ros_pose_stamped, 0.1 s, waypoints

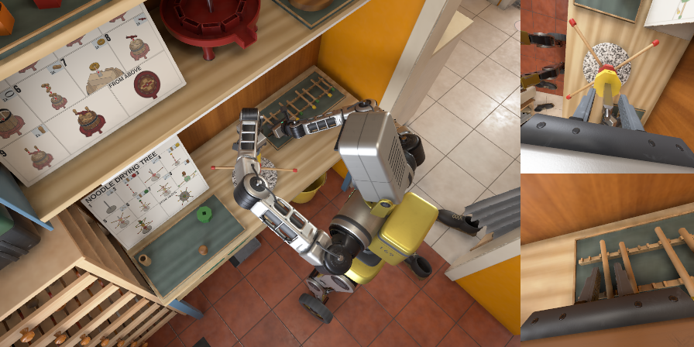R 623 -248 28, 75 -13 -64, -18 -98 0, 26. L 521 12 260, 0 0 -100, 99 -17 0, 42. Base. Camera 41 527 1471, 29 -33 -90, -78 -62 -2
right_pose: {position: {x: 0.6226, y: -0.2482, z: 0.0278}, orientation: {x: 0.903, y: -0.080, z: 0.421, w: 0.036}}
right_gripper: {position: 0.0256}
left_pose: {position: {x: 0.5207, y: 0.0121, z: 0.2601}, orientation: {x: 0.764, y: 0.645, z: 0.001, w: 0.002}}
left_gripper: {position: 0.0415}
base: {forward: 0.0000, left: 0.0000, turn_left: 0.000}

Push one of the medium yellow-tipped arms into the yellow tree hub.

right_pose: {position: {x: 0.6221, y: -0.2476, z: 0.0282}, orientation: {x: 0.903, y: -0.084, z: 0.420, w: 0.038}}
right_gripper: {position: 0.0000}
left_pose: {position: {x: 0.5213, y: 0.0121, z: 0.2609}, orientation: {x: 0.764, y: 0.645, z: -0.002, w: -0.002}}
left_gripper: {position: 0.0015}
